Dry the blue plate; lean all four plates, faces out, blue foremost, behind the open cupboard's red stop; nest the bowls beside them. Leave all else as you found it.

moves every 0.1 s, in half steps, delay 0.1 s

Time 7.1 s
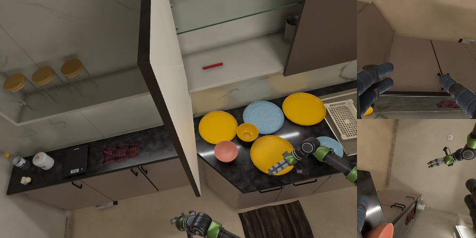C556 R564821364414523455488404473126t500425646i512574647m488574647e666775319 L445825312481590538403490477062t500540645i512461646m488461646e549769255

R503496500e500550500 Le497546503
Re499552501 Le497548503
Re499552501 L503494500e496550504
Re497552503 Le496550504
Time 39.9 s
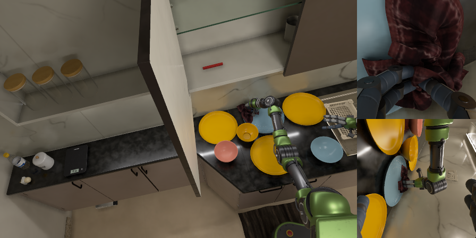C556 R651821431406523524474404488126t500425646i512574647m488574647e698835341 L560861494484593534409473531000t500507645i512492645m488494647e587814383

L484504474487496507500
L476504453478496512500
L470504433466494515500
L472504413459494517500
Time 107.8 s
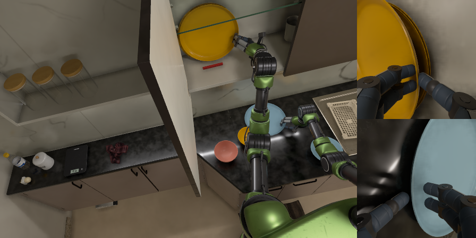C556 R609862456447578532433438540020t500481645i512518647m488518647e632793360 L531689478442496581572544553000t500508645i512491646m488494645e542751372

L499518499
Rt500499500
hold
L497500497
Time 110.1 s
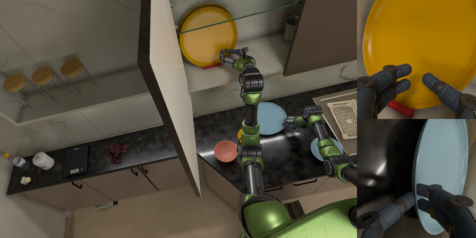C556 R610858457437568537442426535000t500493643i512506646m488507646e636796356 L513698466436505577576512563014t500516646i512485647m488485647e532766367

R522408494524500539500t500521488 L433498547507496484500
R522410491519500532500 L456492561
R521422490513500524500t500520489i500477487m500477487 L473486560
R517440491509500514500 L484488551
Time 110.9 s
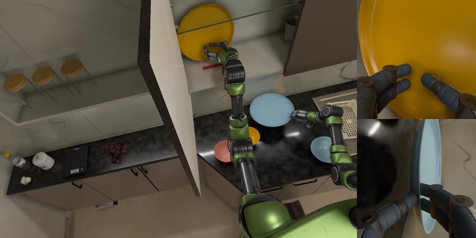C556 R616836456422541547464409521000t500494643i512508647m488508647e643802348 L498697480434509575575500566013t500515645i512485647m488485647e524758371

R499496499 L499500499
L501500490
L505500474t500504501
Rt500519490i500476486m500476486 L513500452
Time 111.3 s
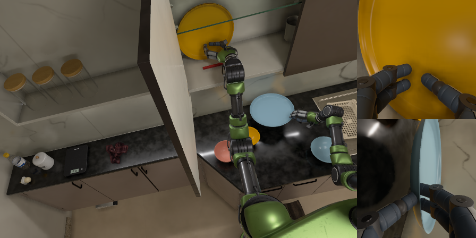C556 R616835456422541547465409521000t500494643i512508647m488508647e643802347 L498697481434509575575500566013t500515645i512485647m488485647e523758371

L523498423t500501500
L536496396t500499500
L548492374t500498500
R500496497500500503500 L557488361
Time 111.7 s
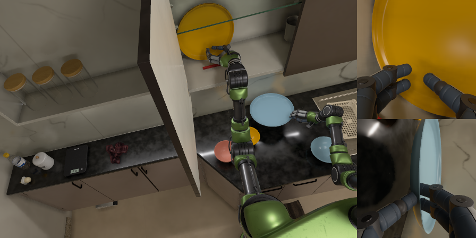C556 R616836456422541547465409521000t500493643i512507647m488507647e643802347 L501697471434508575575500566016t500518646i512485647m488485647e525763368

R500498497 L568482355
L580478355
R500498497501500501500 L588474358
L595470359
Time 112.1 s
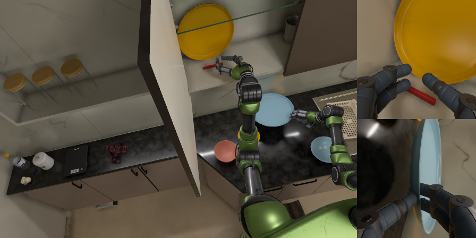C556 R616835456421541547465409521000t500493643i512507647m488507647e643802348 L510695452435508575575500566014t500516646i512485647m488485647e533770364

L593468367
Rt500518491m500475486 L585470379
L568474402
L550480427
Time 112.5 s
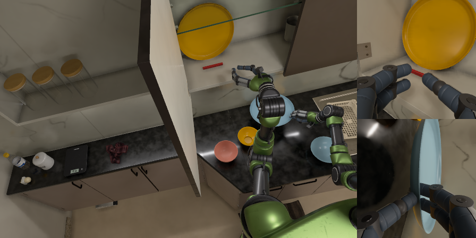C556 R616835456421540547465409521000t500493643i512507647m488507647e643802347 L527690428434508575575500566014t500516646i512485647m488485647e547771362

L531488453
hold
L504498487
hold
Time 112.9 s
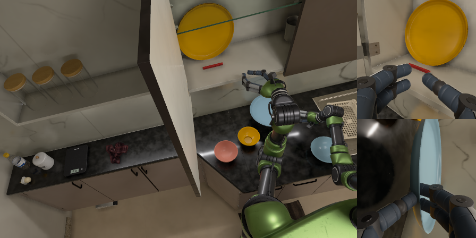C556 R616835456421540547465409521000t500493643i512507647m488507647e643802348 L534688419434508575575500566014t500516646i512485647m488485647e555769360

hold
R494490492506498500500 L501508490501498499500t500504500i500496500m500496500
R485480483511496500500t500517492i500475485m500475485 L502522483500496497500t500506500i500494500m500494500
R472466471520494497500 L506546473500492494500
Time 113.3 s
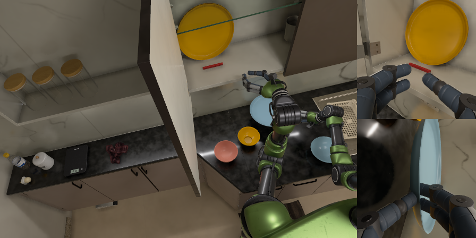C556 R616835456421540547465408520000t500493643i512507647m488507647e643802347 L534689418434509574575500566017t500518646i512483647m488484647e556769360

R461452457528492496500 L510566460501488490500
R446434441538490492500 L511592447500484486500
R436420425546488492500 L515608437501482484500
R428410410552486492500 L517622430500480483500
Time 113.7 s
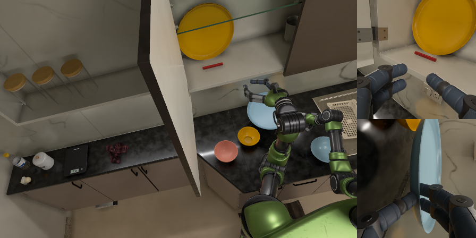C556 R610827449421536549461408504000t500493643i512507647m488507647e640806339 L536700413430512570570496571026t500522646i512479647m488479647e559777353

R425404401552486492500 L518626426500478483500
R424400397552486492500 L516624425498478484500
R427398397552484492500 L515622423498478484500
R431396399552484492500 L514620422497480486500
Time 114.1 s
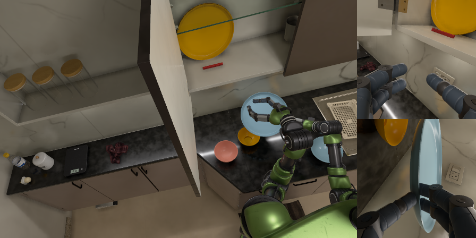C556 R598812434419526552456414475000t500493643i512507647m488507647e637813322 L539720401424519562561490579026t500522646i512479647m488479647e560793336

R432392400551484493500 L512620420497482486500
R432386406551486493500 L512620418495484485500
R433380411548486493500 L509622415495484482500
R433376420548488493500 L506624412495484482500
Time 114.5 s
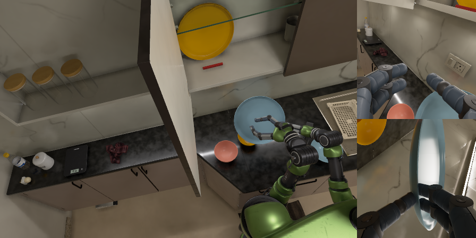C556 R587795419416516551455427449000t500493643i512506646m488507647e635816308 L541740388420527554552487584026t500522646i512479647m488479647e555805318

R433372428545488493500 L502626411494484480500
R433370439545490493500t500517492i500477486m500474484 L495626415494484480500
R434366451542492493500 L488626422492484479500
R433362466539496493500 L480624437491486478500
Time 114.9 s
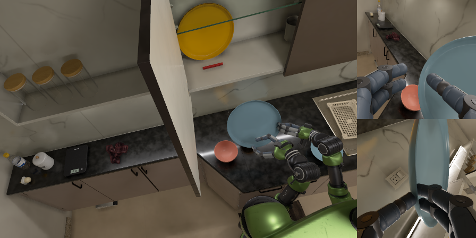C556 R576774407413508549455444430000t500492644i512505646m488508647e635816304 L542761374419537546543484589026t500522646i512479647m488479647e545813301

R432356479535498495500i500479488 L472624454491488478500
R433354492531502496500 L464624477491490475500
R436352503527506498500 L456622500491494475500
R441352513523510499500 L448622523489496473500
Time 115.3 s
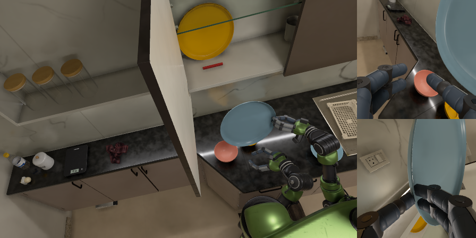C556 R567754404413503549454459421000t500492644i512504645m488508647e628814316 L538779368421547539536484592026t500522646i512479647m488479647e531816287

R445350520518514501500 L443622540489498471500
R453348524513516504500t500519490i500482489m500473483 L435624554491500466500
R457348525507518504500 L432626563492502462500
R461344524504520504500 L427626568495504459500
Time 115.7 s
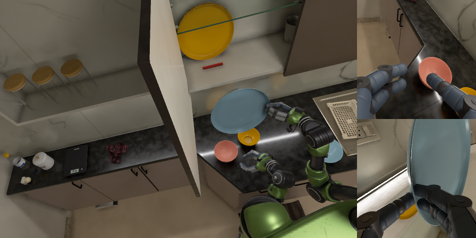C556 R557727408417497555448469420000t500491644i512503645m488507647e613805335 L528802374430563534531484594026t500522646i512479647m488479647e523816278

R465344519503520506500 L425628570497504456500
R468346514502520504500 L425628567500502456500
R470352508500520506500 L427626560503500456500
R473366502499518504500t500519491i500483491 L436614550505500460500
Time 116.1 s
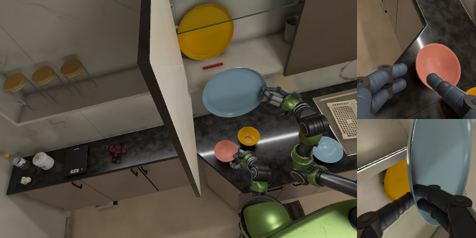C556 R551703412423495564440469426000t500491644i512503645m488507647e594787351 L516824386447578533528479594026t500522646i512479647m488479647e524815272

R479386499500514503500 L446598540506500467500
R484414496500510503500 L460574528506500476500
R491440495501508501500 L474552519505498483500
R497464494 L485528510
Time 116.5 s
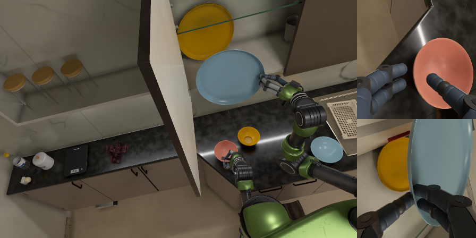C556 R547686413428495570435468431000t500491644i512503645m488507647e580769357 L509839392461585535523473593026t500522646i512479647m488479647e527815271

hold
hold
L501500499
Rt500520491i500484491m500472482
hold
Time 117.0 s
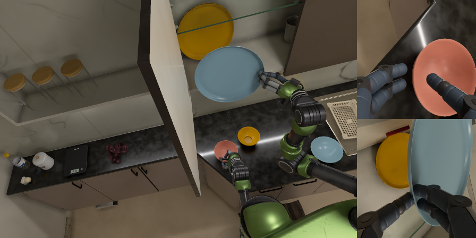C556 R546682413430495571433469432000t500491644i512503645m488507647e577765357 L507842393465587535521471593026t500522646i512479647m488479647e528815272

hold
hold
R506500497 L506498500
R508500497499500501500
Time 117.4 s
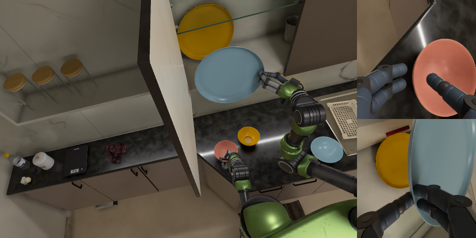C556 R546682413430495571434469432000t500491645i512503645m488507647e577765357 L506842393465587535521471593026t500522646i512479647m488479647e528815272

L506498500
L504498498
hold
hold
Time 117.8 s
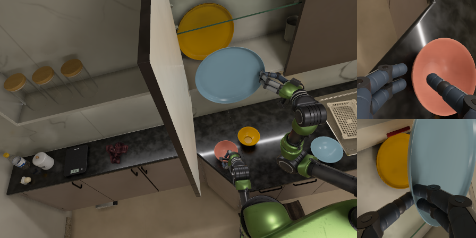C556 R547683413430495571434468432000t500491645i512503645m488507647e578765357 L507842393465587535521471593026t500522646i512479647m488479647e528815272

R500494508
R496488524t500520490i500485492m500472481
R490482551
R485478574503502500500
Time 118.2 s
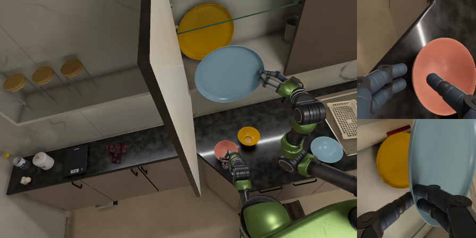C556 R546682415430495571434468432000t500491645i512503645m488507647e578765358 L507842393465587535521471593026t500522646i512479647m488479647e528815272

R480478600
R475480617
R474486629
R472492634
